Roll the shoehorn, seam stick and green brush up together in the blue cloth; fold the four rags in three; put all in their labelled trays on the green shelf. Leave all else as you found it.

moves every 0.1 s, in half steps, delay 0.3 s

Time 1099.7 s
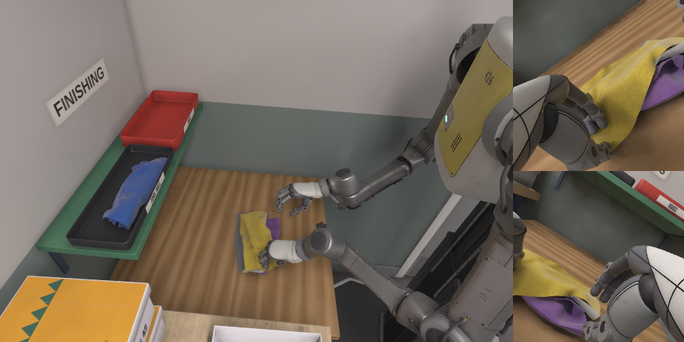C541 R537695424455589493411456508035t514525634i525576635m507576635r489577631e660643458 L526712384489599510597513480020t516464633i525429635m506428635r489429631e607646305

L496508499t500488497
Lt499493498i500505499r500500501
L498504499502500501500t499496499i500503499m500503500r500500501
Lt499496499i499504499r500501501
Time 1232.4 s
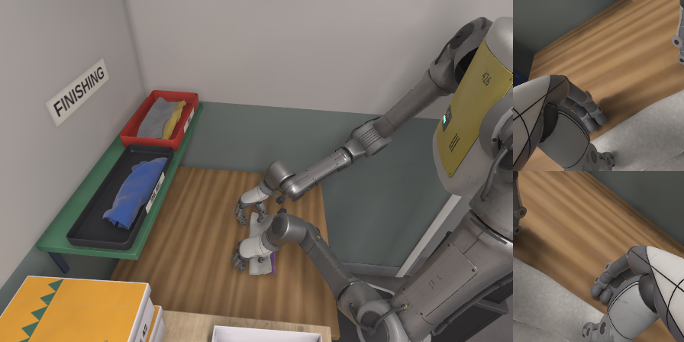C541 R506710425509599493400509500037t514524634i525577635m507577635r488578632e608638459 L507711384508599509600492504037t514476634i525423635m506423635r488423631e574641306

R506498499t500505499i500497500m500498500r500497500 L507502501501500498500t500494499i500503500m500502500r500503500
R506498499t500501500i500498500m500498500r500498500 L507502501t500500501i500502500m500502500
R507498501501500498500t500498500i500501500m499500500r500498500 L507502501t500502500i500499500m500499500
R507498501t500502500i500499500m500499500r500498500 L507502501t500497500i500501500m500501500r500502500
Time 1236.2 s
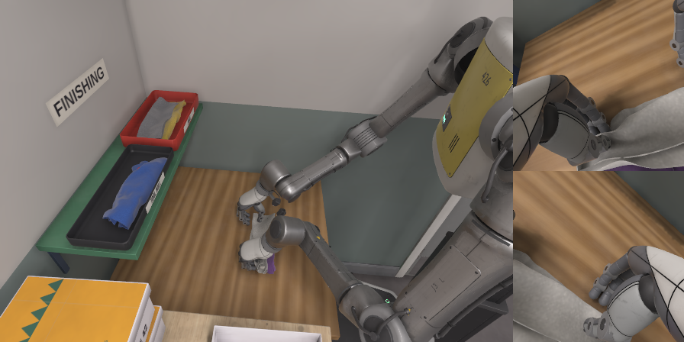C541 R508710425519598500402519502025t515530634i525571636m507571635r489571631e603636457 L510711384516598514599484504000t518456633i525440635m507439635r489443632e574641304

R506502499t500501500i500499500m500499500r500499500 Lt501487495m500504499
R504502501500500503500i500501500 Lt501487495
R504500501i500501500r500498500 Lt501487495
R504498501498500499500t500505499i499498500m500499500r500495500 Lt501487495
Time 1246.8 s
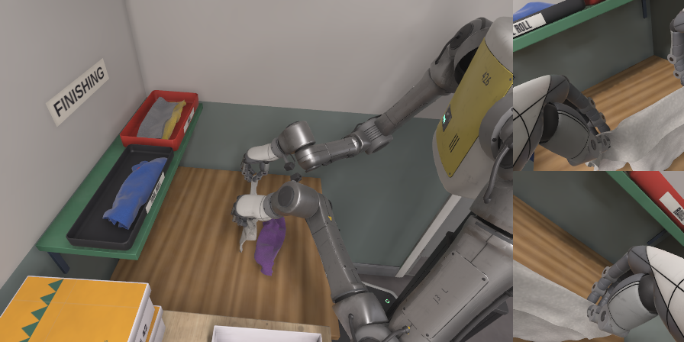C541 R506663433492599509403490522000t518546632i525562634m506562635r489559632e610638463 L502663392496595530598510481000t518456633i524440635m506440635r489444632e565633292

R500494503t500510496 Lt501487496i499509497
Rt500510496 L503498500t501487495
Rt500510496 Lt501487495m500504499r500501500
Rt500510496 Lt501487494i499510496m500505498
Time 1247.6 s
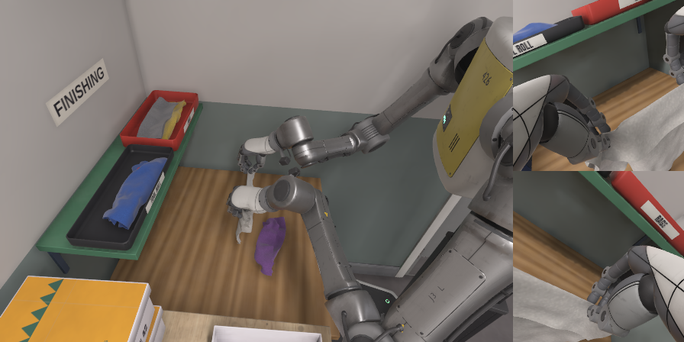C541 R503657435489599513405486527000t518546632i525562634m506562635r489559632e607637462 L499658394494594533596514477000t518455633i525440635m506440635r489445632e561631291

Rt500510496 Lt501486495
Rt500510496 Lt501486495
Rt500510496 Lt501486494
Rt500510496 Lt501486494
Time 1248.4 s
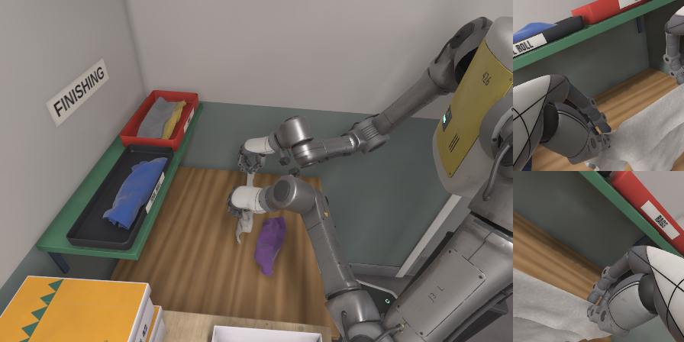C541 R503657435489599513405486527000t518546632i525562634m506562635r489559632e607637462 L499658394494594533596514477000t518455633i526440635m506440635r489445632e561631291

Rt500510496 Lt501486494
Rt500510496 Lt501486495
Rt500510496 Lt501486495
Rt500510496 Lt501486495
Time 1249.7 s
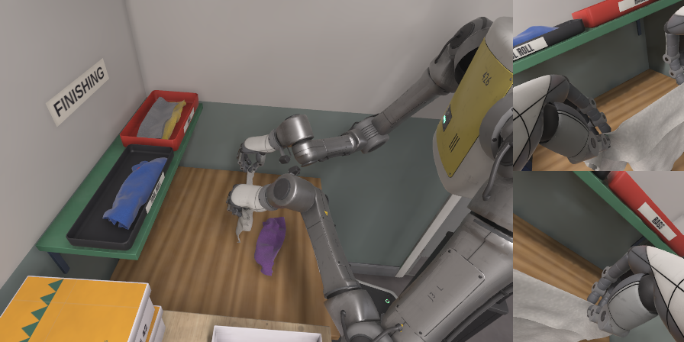C541 R502656436489598513405485528000t518546632i525562634m506562635r489559632e607636462 L499657394494594533596515476000t518455633i526440635m506440635r489445632e560631291

R482418516504508511500t500510497 L482416516503508512500t501486495e451470507
R479418517503506512500t500510497 L480416515503508512500t501486494
R481418518503506512500t500510497 L478418515503508512500t501486494
R480418520504508514500t500510496r500499500 L476416517503508512500t501486494
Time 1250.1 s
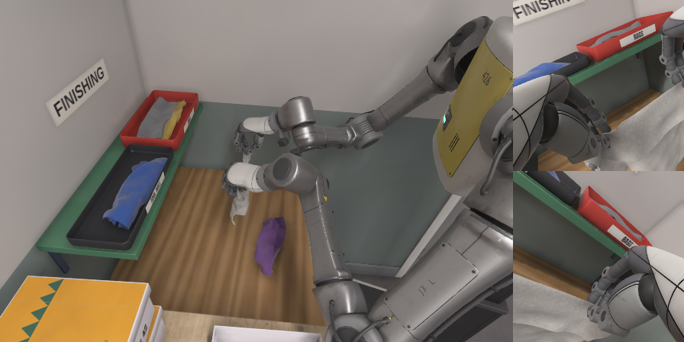C541 R498637439480597516409476533000t518546632i525562634m506562635r489559632e601634463 L495638398487593535593524471000t518455633i526440635m506440635r489445632e553627292

R477420520504508514500t500510496i499492497m500495498 L476418517503508512500t501486495
R475420519504508511500t500510496e453466508 L475418519503506512500t501486495e450462514
R474414520503506510500t500510496e449458510 L472414519504506511500t501486494
R468408521503504510500t500510496e445454508 L470408519503504510500t501486494
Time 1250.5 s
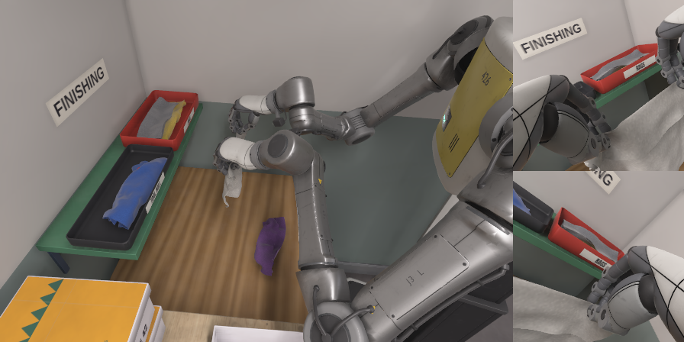C541 R493620443472594519413467537000t518547632i525563635m506562635r489558632e593629463 L490621401481591538589533467000t518455633i526440635m506440635r489445632e543621295

R465406521501504508500t500510496e442450505 L467404520501504508500t501486494
R464404523501504508500t500510496e442446505 L463402521501504508500t501486495
R463404524503504510500t500510496e444442507 L458404521503504510500t501486495
R460412525503504510500t500510496 L457410522503504510500t501486495
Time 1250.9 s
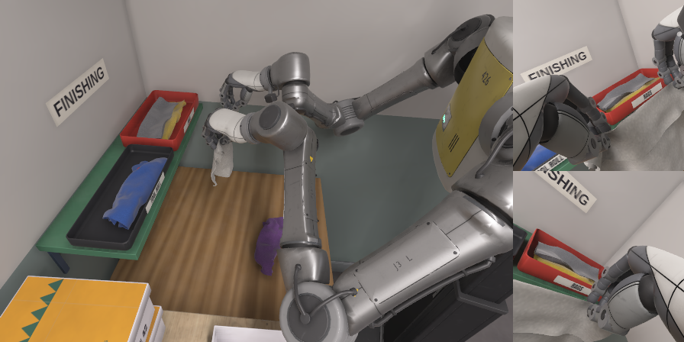C541 R486602447467592522417460540000t518547632i525562635m507562635r489558632e583621464 L483603405476588540585540464000t518455633i526440635m506440635r489445632e533612298

R457420525503504510500t500510496 L457418522503504510500t501486494
R457436525503504510500t500510496 L456436524503504510500t501486494
R456452527503504510500t500510496 L456452524503504510500t501486494
R456470529502502507500t500510496 L456468527502502507500t501486495
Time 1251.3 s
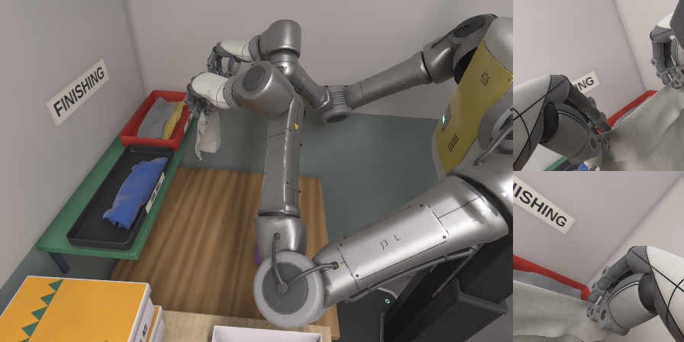C541 R478585451463590524420456542000t518547632i525562635m507562635r489558632e571610465 L474586410472587542581544462000t518455633i526440635m506440635r489445632e522600304

R455482531t500510496 L455480528502500504500t501486495
R453488534t500510496 L451488530t501486495
R450490537500498503500t500510496e488470516 L448492533502498501500t501486494
R450494537t500510496e488470516 L447492535t501486494
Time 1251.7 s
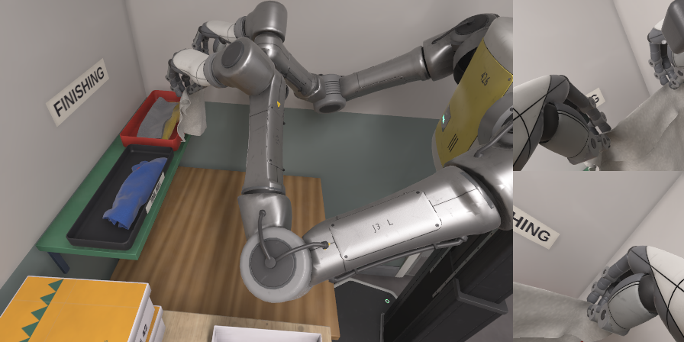C541 R467574457459587526424451543000t518547632i525562635m507562635r489558632e565601466 L463575416469584544578549461000t518455633i526440635m506440635r489445632e516593310

R451494540t500510496e487470510 L449494536500498503500t501486494
R452494538t500510496e487468507 L450494534t501486495
R450494537499498504500t500510496 L448494533t501486495
R453498534t500510496 L452496531502498501500t501486495
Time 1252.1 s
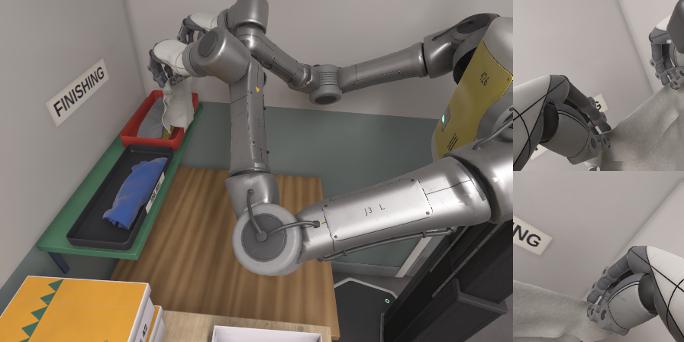C541 R457572463458587526424451542000t518547632i525562635m507562635r489558632e561595468 L453573422468584544578549461000t518455633i526439635m506440635r489445632e513589317

R456498534t500510496 L454498530t501486494
R457500532500498500500t500510496 L456500529500496500500t501486494
R458502531499494502500t500510496 L456502527498494496500t501486494e491468547
R456508529499494502500t500510496 L458506528498494493500t501486495
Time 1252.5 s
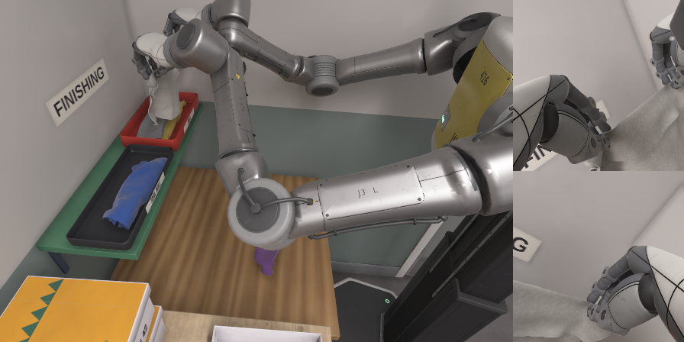C541 R445571471457587525424450542000t518547632i525562635m507562635r489558632e558588469 L441572430467584543578550462000t518455633i526439635m506440635r489445632e511584326

R456512529500494500500t500510496 L455508528496494492500t501486495
R456514529500494500500t500510496 L456512529496494492500t501486495
R459516529499492502500t500510496 L459514526498494493500t501486494
R465514526497492500500t500510496 L463514524498494493500t501486494
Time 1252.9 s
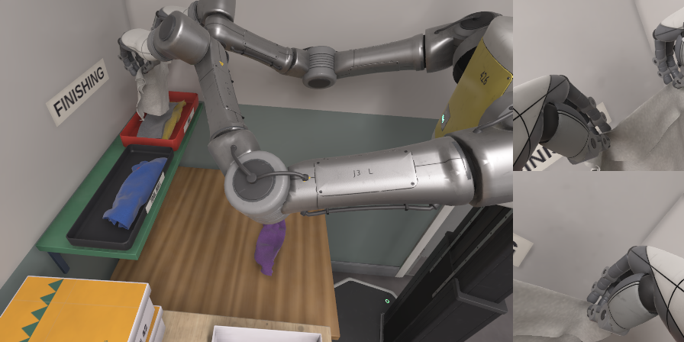C541 R434572477457587523422451540000t518547632i525562635m507562635r489558632e555581469 L431573436469586541581546464000t518455633i526439635m506440635r489445632e509578335

R470514522497494500500t500510496 L468512521496494492500t501486494
R478512515499494502500t500510496 L476508514496494492500t501486495
R488508509500494500500t500510496 L485506509498494493500t501486495
R496504505500494500500t500510496 L495504503498494496500t501486495
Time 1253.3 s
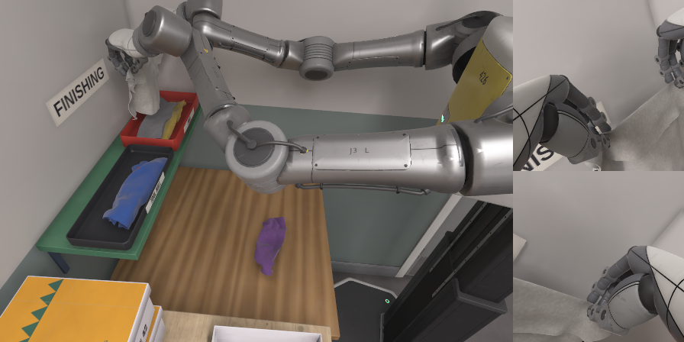C541 R426575483457588520420452536000t518547632i525562635m507562635r489558632e552574467 L423575441473588538585541466000t518455633i526440635m506440635r489445632e509572346

Rt500510496 Lt501486494
Rt500510496 L502500497t501486494
Rt500510496 L502498497500500500500t501486494
R504502498t500510496 L504500498500500497500t501486495
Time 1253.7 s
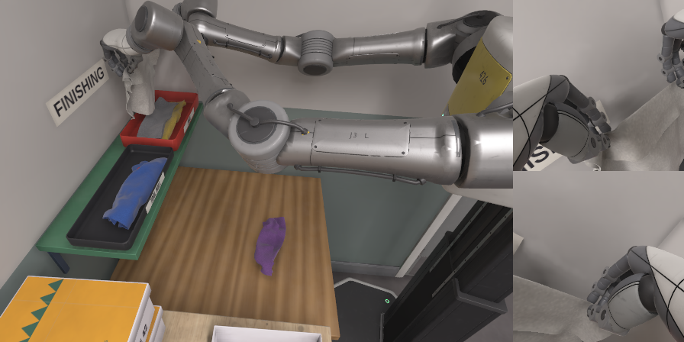C541 R422577485456588517418453533000t518547632i525562635m507562635r489558632e550570465 L419577444477591535588535469000t518455633i526440635m506440635r489445632e510567353

R504506498500500497500t500510496 L505504497t501486495
R507510498499500494500t500510496 L507510498500500497500t501486495
R510514497499500494500t500510496 L507516498499500494500t501486494
R510518497501500496500t500510496 L510518497499500494500t501486494
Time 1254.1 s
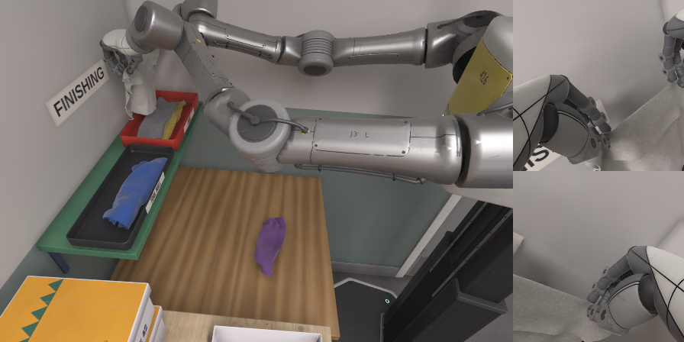C541 R422577485456588517418453533000t518547632i525562635m507562635r489558632e550570465 L419577444477591535589534469000t518455633i526440635m506440635r489445632e510566354

R511518499501500496500t500510496 L510518497499500494500t501486494
R512518497498500493500t500510496 L511518496501500493500t501486495
R515516497499500489500t500510496 L512518497499500489500t501486495
R517516495498500486500t500510496 L517518498498500486500t501486495
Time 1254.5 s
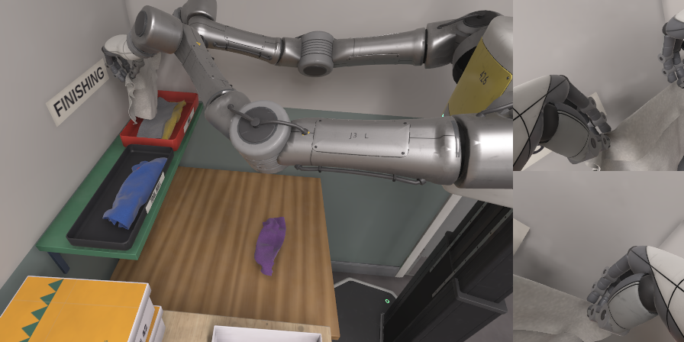C541 R422581485460590517416456533000t518547632i525562635m507562635r489558632e550570465 L420581444480592535590531469000t518455633i526440635m506440635r489445632e511567354

R518514496498500486500t500510496 L520516498498500486500t501486494
R522514497498500486500t500510496 L524516496498500486500t501486494
R525516497500500484500t500510496 L524516496498500486500t501486494
R525516497500500484500t500510496 L522516495498500486500t501486495
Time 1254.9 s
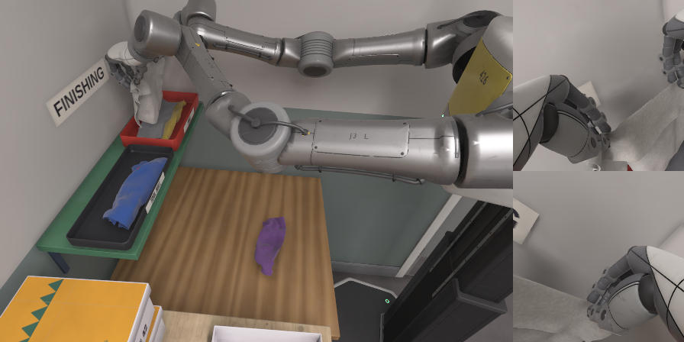C541 R425585485467593516413463534000t518546632i525562635m507562635r489558632e550570464 L422585444488593534592523469000t518455633i526440635m506440635r489445632e511568355

R521516496498500486500t500510496 L521516496498502486500t501486495
R521516496499500489500t500510496 L521516496499502489500t501486495
R521516496499500489500t500510496 L521516496501500493500t501486494
R520516498500500490500t500510496 L519516495t501486494
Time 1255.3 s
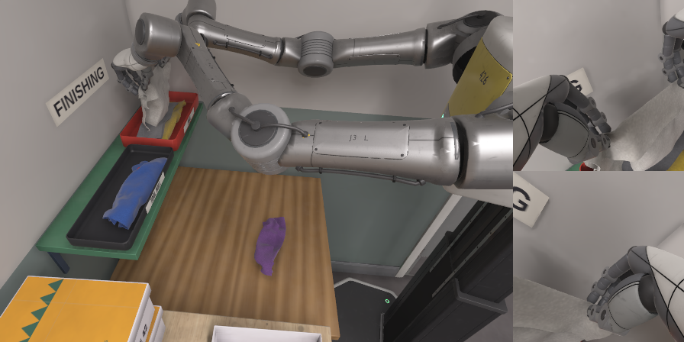C541 R429589484477596515410473534000t518546632i525562634m507562635r489558632e550570464 L426589443497594533594514468000t518455633i526440635m506440635r489445632e511569355

R520514498500500490500t500510496 L518514496500500497500t501486494e501504496
R521516496499500492500t500510496i498493498 L519516495t501486495i497510497e500506497
R520516498499500492500t500510496 L520516498500500497500t501486495
R520516498499500492500t500510496 L520516498t501486494
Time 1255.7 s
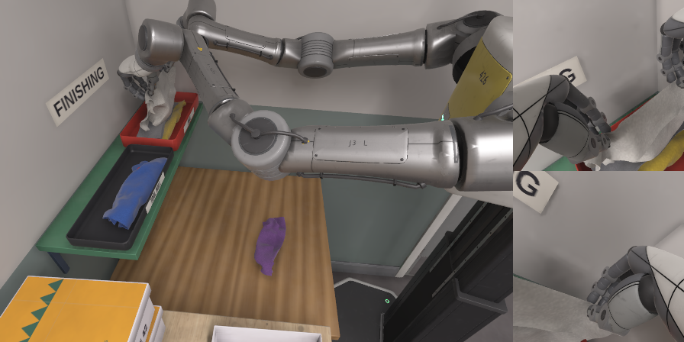C541 R432593484484598515408480534000t518546632i525562634m507562635r489558632e550571464 L430593443502594533594509468000t518455633i526440635m506440635r489445632e511571354

R520516498499500492500t500511496 L520516498500500497500t501486494i498511496m500505498r500501500
R518516496499500492500t501511496i499492497 L518516496500500497500t501486494
R518516496500500490500t501511496 L518516496500500497500t501485495
R518516496499500489500t501511496 L518516496t501485495
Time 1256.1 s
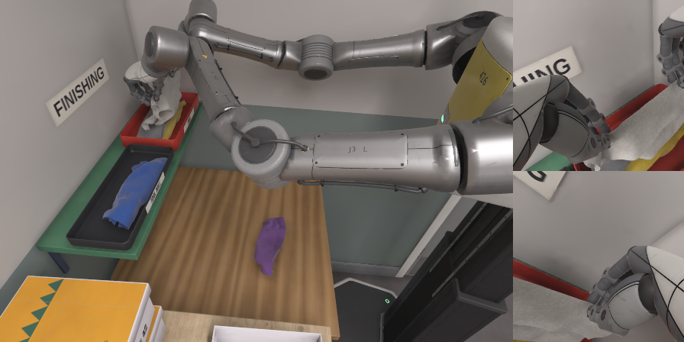C541 R436597484490599514407486534000t518546632i524562635m507561635r489558632e551573464 L433597443503594533595508468000t518455633i524440636m506440635r489445632e511574351

R518516496499500492500t501511496 L518516496500502497500t501485494
R514510498499500494500t501511496 L514510498t501485494
Rt501511496r500499500 L508502499t501485494
Rt501511496 Lt501485494
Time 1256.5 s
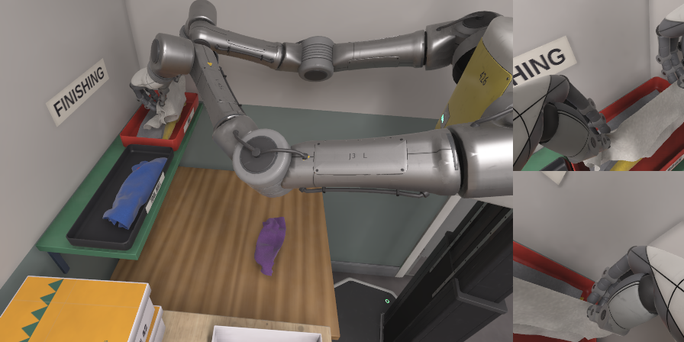C541 R439601483497599513406493534000t518546633i525562635m507562635r489558632e551573464 L436601442505594533595506469000t518455634i524440636m507440635r489446632e512578350

Rt501511496 Lt501485494
Rt501511496 Lt501485494
Rt501511495 Lt501485494
R505498497t501511495 Lt501485494
R508496496t501511496 L505496497t501485494
Rt501511496 Lt501485494
Rt501511496 Lt501485494
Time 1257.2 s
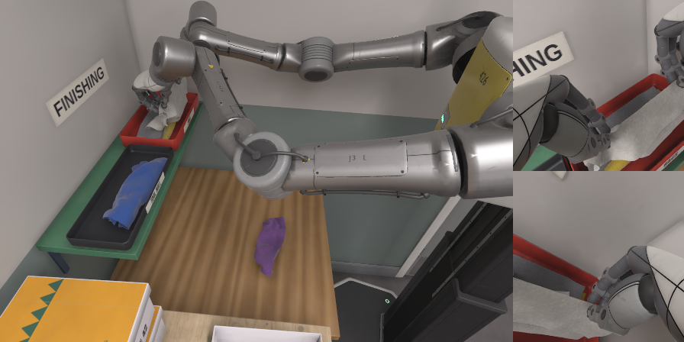C541 R440602484499599513406494534000t518546633i525562635m507562635r489557632e551574464 L437602442506594533595505468000t518455634i524440636m507440635r489446632e512579349

Rt501511496 L502498497t501485494
Rt501511496 Lt501485494
R503496500t501511496 L501494498t501485494
R494482501498498506500t501511496 L493482499496498505500t501485494
R486470502496498512500t501511496 L484470500494496508500t501485494
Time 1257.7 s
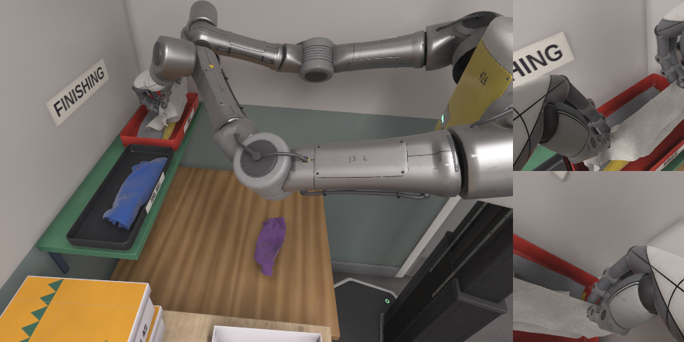C541 R440602483499599513406494534000t518546632i525562635m507562635r489557632e551574464 L437602442506594533595505468000t518455634i524440636m507440635r489446632e512579349

R483464502496498515500t501511496 L480462502493494509500t501485494
R483464502495496516500t501511496 L480464502493494509500t501485494
R483466502495496516500t501511496 L480464502491496511500t501485494
R483468502496498515500t501511496 L480466502491496511500t501485494
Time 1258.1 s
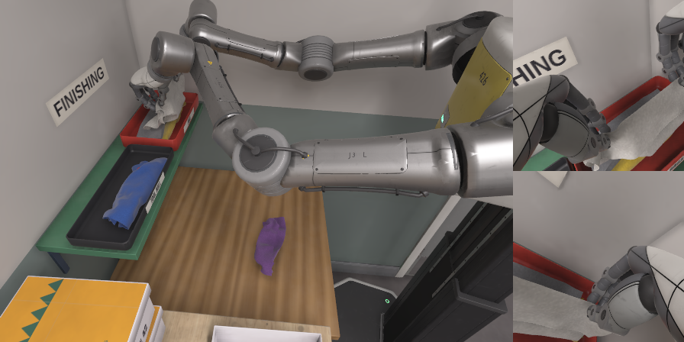C541 R438599483495599512406491534000t518546632i525562635m507562635r489557632e551573464 L435599442503595531595507469000t518455634i524440636m507440635r489446632e512577351

R483470502496498515500t501511496 L482468501491494511500t501485494
R484470500495496516500t501511496 L482470501493494509500t501485494
R486472502495496516500t501511496 L484472500493494509500t501485494
R486474502496498515500t501511496 L483470502491496511500t501485494
